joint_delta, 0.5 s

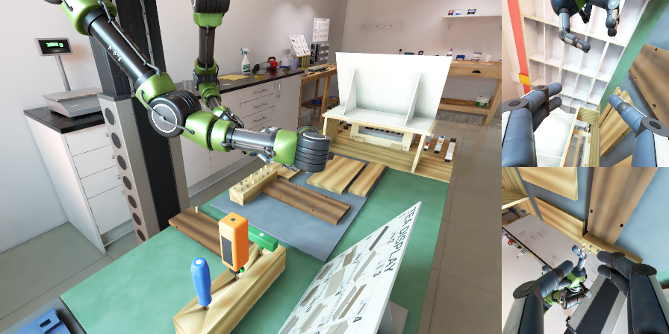R joints -18 33 54 82 -101 107, 493 121 186, -56 47 -68, 12 -77 -63, 35, tips 0 -26 145, 12 25 147, -12 25 147. L joints -31 -40 116 -52 -38 79, 406 197 173, 97 21 10, 13 -16 -98, 68, tips 0 43 146, 12 -42 147, -12 -42 146. Torso joints 727. Base. Camera 847 -538 534, -55 70 -46, 79 61 -1

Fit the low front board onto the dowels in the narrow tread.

R500500500500500500501t500499500i500500500m500500500 L547550497574488630501t500501500i500499500m500500500 B500500500
